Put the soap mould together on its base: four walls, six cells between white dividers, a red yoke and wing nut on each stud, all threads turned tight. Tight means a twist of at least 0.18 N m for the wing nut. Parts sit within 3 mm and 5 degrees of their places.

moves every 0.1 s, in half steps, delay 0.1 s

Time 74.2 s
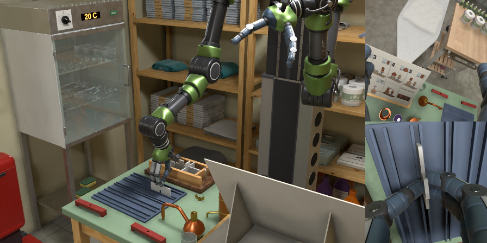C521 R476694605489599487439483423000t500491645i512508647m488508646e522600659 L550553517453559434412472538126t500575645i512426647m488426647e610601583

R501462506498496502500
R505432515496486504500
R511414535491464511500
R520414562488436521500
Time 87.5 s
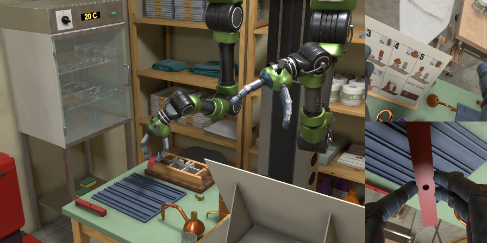C521 R470673617480596479598517487017t500482645i512516647m488516647e549646692 L550594517453559434412472539126t500575645i512426647m488426647e610642583

R508504647515554469500
R508512645515552467500
R507528637515550467500
R507540619513544471500
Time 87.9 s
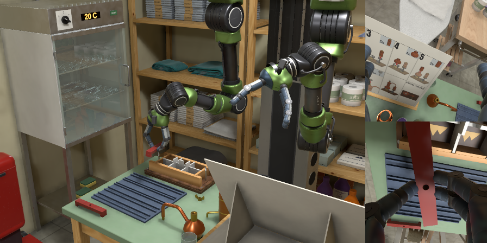C521 R471674642492599490591504458017t500482645i512516647m488516647e554645694 L550594517453559434412472539126t500575645i512426647m488426647e610642583

R506546583508530479500
R503540549505518488500
R502526522
hold
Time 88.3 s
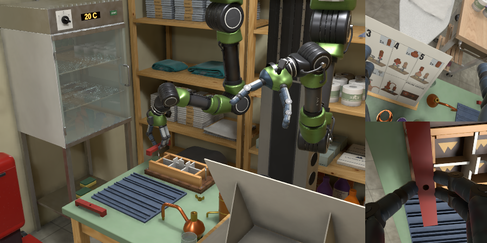C521 R472680658504600495580494441017t500482645i512516647m488516647e557645692 L550594518453559434412472539126t500575645i512426647m488426647e610642583

hold
hold
R500512502500502498500
R500522502
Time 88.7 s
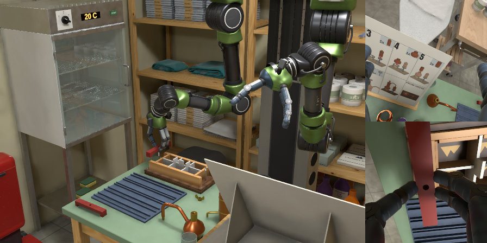C521 R472682659504600496579494439017t500482645i512516647m488516647e557645692 L550594517453559434412472538126t500575645i512426647m488426647e610642583

R500526502498502498500
R500524502
R500522502
R502524502
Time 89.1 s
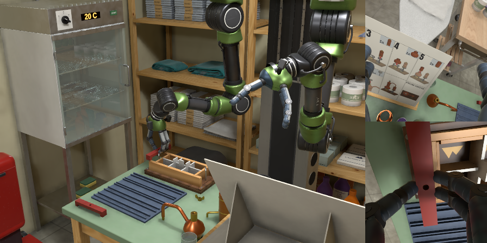C521 R472686659505600496579493439017t500482645i512516647m488516647e557645692 L550594517453559434412472538126t500575645i512426647m488426647e610642583

R502524502
R502522502
hold
hold
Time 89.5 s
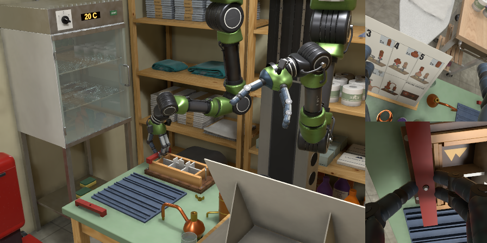C521 R472690660506600496579493439017t500482645i512516647m488516647e558645692 L550594517453559434412472538126t500575645i512426647m488426647e610642583

hold
hold
Rt500507498i500493498m500494498
Rt500501500i500499500m500499500
R500496500t500499500i500502500m500501500
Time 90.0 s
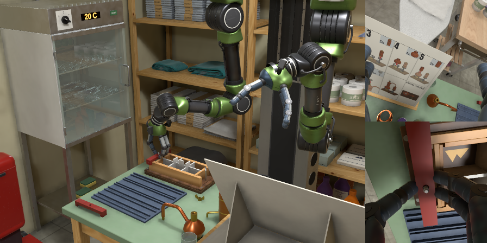C521 R472691660506600496579493439017t500482645i512516647m488516647e558645692 L550594517453559434412472538126t500575645i512426647m488426647e610642583

R500492500t500498500i500503500m500503500
R498478498500504500500t500497500i500504500m500504500
R494458495498512502500t500492500i500509500m500509500
R482432482491536507500t500490500i500510500m500510500
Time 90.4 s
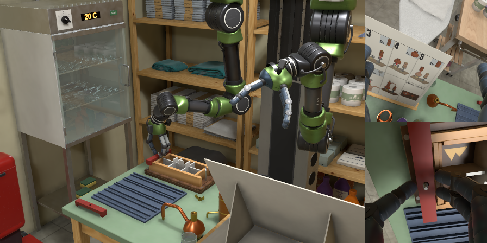C521 R472689659505600496578493438024t500479645i512520647m488520647e558645692 L550594517453559434412472538126t500575645i512426647m488426647e610642583

R469418469483560512500t500493500i500508499
R456432454472584519500
R449462445466596523500t500499500
R447490443460602524500
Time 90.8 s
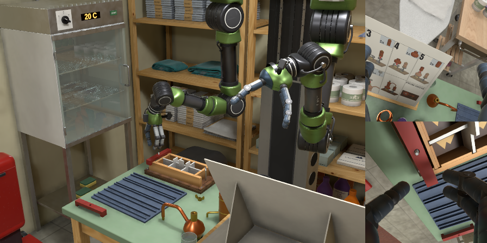C521 R466677653493599484551490415041t500471645i512529647m488529647e551646689 L550594517453559434412472538126t500575645i512426647m488426647e610642583

R447508443454604522500
R447516441450604519500
R447522441446602515500
R446522437445602511500
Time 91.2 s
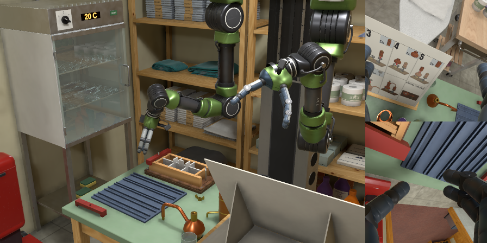C521 R456678642467590471496468405042t500470645i512529646m488529647e545647686 L550594518453559434412472538126t500575645i512426647m488426647e610642583

R448520435443602503500
R448518433444604493500
R448514433445604485500
R448508433446604479500
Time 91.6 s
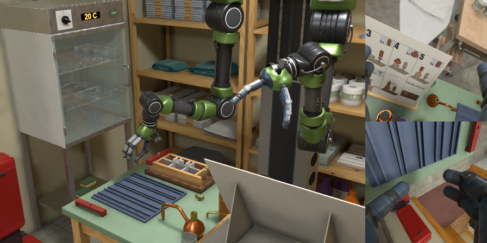C521 R446682630447579470447441439042t500470645i512529646m488529647e539647682 L550594517453559434412472538126t500575645i512426647m488426647e610642583

R450504433446602473500
R452500433447600469500
R452496433447600467500
R454494433449598463500
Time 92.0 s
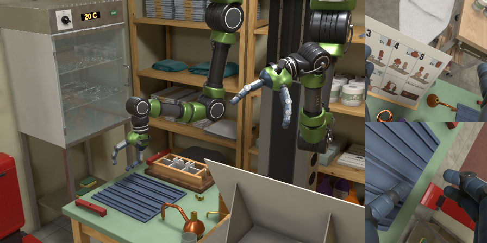C521 R438683619444580479418442500042t500470645i512529646m488529647e528645675 L550594517453559434412472538126t500575645i512426647m488426647e610642583

R454494433449598461500
R456492436452598457500
R456492438456600456500
R456494438464602454500
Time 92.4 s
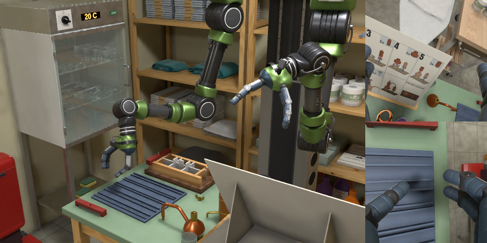C521 R430682607454588487426470560042t500470645i512529646m488529647e518642669 L550594517453559434412472538126t500575645i512426647m488426647e610642583

R456496438470604453500
R456498438476604454500
R456502438482606454500
R456510438490608457500
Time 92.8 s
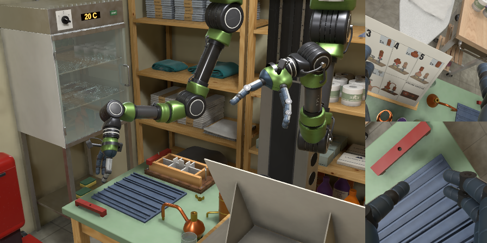C521 R423683597475597495472498596042t500470645i512529646m488529647e507637663 L550594518453559434412472538126t500575645i512426647m488426647e610642583

R458520438496610461500
R459542440501606468500
R463562446504596476500
R472564461505570486500
